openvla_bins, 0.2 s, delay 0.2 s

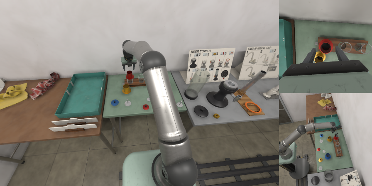R -87 -203 889, -6 43 90, 97 -19 16, 67. Base. Camera 725, 0 -65 -76

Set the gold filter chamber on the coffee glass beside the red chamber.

121 159 124 128 125 125 176 128 128 128
